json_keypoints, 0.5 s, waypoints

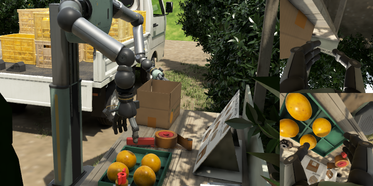R 493 -579 155, 4 8 -100, -78 63 2, 94, tips 0 -57 145, 23 54 147, 0 55 146, -23 55 147. L 456 327 128, 77 -44 -46, 39 90 -22, 32, tips 0 25 144, 23 -23 146, 0 -24 147, -23 -24 146. Base. Camera 891 -1725 683, -28 92 -28, 95 30 3
{"right": {"points": [488.3, -588.8, 274.8, 537.2, -615.1, 154.1, 448.4, -543.5, 156.4], "thumb": [0.0, -56.8, 145.3], "index": [23.0, 54.4, 147.0], "middle": [0.0, 55.0, 146.3], "ring": [-23.0, 55.1, 147.1]}, "left": {"points": [363.1, 380.2, 183.0, 465.5, 350.4, 122.4, 445.6, 304.1, 133.5], "thumb": [0.0, 25.3, 144.5], "index": [23.0, -23.4, 146.2], "middle": [0.0, -24.0, 146.6], "ring": [-23.0, -24.3, 146.2]}, "base": [0.0, 0.0, 0.000]}

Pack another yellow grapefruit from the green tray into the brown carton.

{"right": {"points": [494.4, -601.1, 252.8, 525.8, -648.7, 132.8, 463.3, -552.7, 132.9], "thumb": [0.0, -57.7, 145.2], "index": [23.0, 54.0, 146.9], "middle": [0.0, 55.0, 146.2], "ring": [-23.0, 55.5, 147.0]}, "left": {"points": [363.0, 380.7, 182.7, 465.5, 351.0, 122.0, 445.4, 304.3, 133.3], "thumb": [0.0, 25.1, 144.7], "index": [23.0, -23.5, 146.2], "middle": [0.0, -24.1, 146.5], "ring": [-23.0, -24.4, 146.1]}, "base": [-0.1, -0.1, 0.000]}
